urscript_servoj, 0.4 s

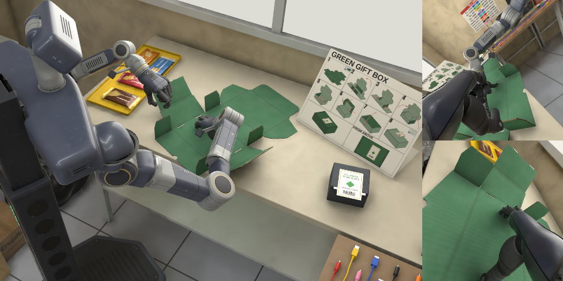R joints 24 59 -77 67 85 -62 -51, 526 -5 -3, 1 3 -100, 12 99 3, 96, tips 15 -37 105, 22 130 107, 4 130 108, -13 131 104, -30 124 84. L joints 68 52 -74 111 94 -73 -41, 406 116 140, 8 -31 -95, -27 91 -32, 20, tips 17 -23 106, 17 -71 108, 6 -43 74, -10 -40 66, -22 -39 60. Torso joints 512. Base. Camera -228 -1014 1263, 43 56 -71, 81 -59 2
servoj([0.4157, 1.0352, -1.3425, 1.1722, 1.4911, -1.0765, -0.8884]) # right
rq_move(0) # right
set_thumb([0.015, -0.037, 0.105]) # right
set_index([0.022, 0.130, 0.107]) # right
set_middle([0.004, 0.130, 0.108]) # right
set_ring([-0.013, 0.131, 0.104]) # right
set_little([-0.030, 0.124, 0.084]) # right
servoj([1.1901, 0.9022, -1.2898, 1.9338, 1.6385, -1.2732, -0.7158]) # left
rq_move(203) # left
set_thumb([0.017, -0.023, 0.106]) # left
set_index([0.017, -0.071, 0.108]) # left
set_middle([0.006, -0.043, 0.074]) # left
set_ring([-0.010, -0.040, 0.066]) # left
set_little([-0.022, -0.039, 0.060]) # left
set_torso([0.512])
set_base([0.000, 0.000, 0.0000])

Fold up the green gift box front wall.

servoj([0.3979, 1.0318, -1.3540, 1.1406, 1.4833, -1.0802, -0.8910]) # right
set_thumb([0.016, -0.031, 0.110]) # right
set_index([0.021, 0.130, 0.107]) # right
set_middle([0.004, 0.120, 0.115]) # right
set_ring([-0.012, 0.131, 0.104]) # right
set_little([-0.031, 0.125, 0.084]) # right
servoj([1.2759, 0.7875, -1.3874, 2.0189, 1.6676, -1.3005, -0.8379]) # left
rq_move(202) # left
set_thumb([0.016, -0.022, 0.106]) # left
set_middle([0.006, -0.043, 0.075]) # left
set_little([-0.021, -0.040, 0.059]) # left
